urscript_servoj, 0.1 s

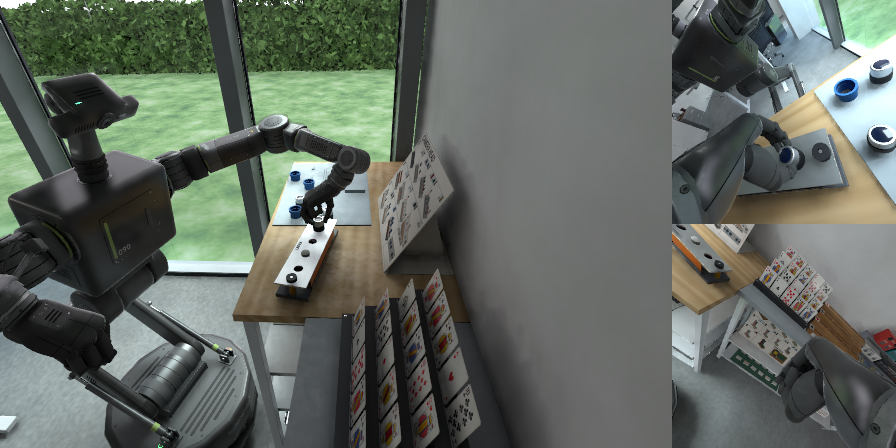R joints 121 94 -78 137 -82 80 -152, 344 -307 166, -1 0 -100, 94 33 0, 0, tips 21 44 80, 17 48 125, 6 43 74, -10 40 66, -22 39 59. L joints 115 44 -109 70 132 -112 -130, 481 306 88, -1 -1 -100, 93 37 -1, 24, tips 15 -28 124, 23 -67 125, 6 -66 124, -11 -43 56, -22 -42 51. Torso joints 182. Base. Camera 837 -506 654, -29 78 -55, 94 33 -3
servoj([2.1155, 1.6322, -1.3680, 2.3987, -1.4384, 1.4006, -2.6576]) # right
rq_move(255) # right
set_thumb([0.021, 0.044, 0.080]) # right
set_index([0.017, 0.048, 0.125]) # right
set_middle([0.006, 0.043, 0.074]) # right
set_ring([-0.010, 0.040, 0.066]) # right
set_little([-0.022, 0.039, 0.059]) # right
servoj([2.0149, 0.7641, -1.9056, 1.2171, 2.2964, -1.9590, -2.2711]) # left
rq_move(192) # left
set_thumb([0.015, -0.028, 0.124]) # left
set_index([0.023, -0.067, 0.125]) # left
set_middle([0.006, -0.066, 0.124]) # left
set_ring([-0.011, -0.043, 0.056]) # left
set_little([-0.022, -0.042, 0.051]) # left
set_torso([0.182])
set_base([0.000, 0.000, 0.0000])

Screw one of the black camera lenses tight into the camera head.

servoj([2.1155, 1.6329, -1.3680, 2.3985, -1.4380, 1.4003, -2.6585]) # right
set_middle([0.006, 0.043, 0.075]) # right
servoj([2.0186, 0.7688, -1.9071, 1.2287, 2.2938, -1.9507, -2.2554]) # left
rq_move(232) # left
set_thumb([0.017, -0.053, 0.115]) # left
set_index([0.022, -0.055, 0.121]) # left
set_middle([0.005, -0.055, 0.120]) # left
set_little([-0.021, -0.041, 0.052]) # left
set_base([0.000, 0.000, 0.0001])
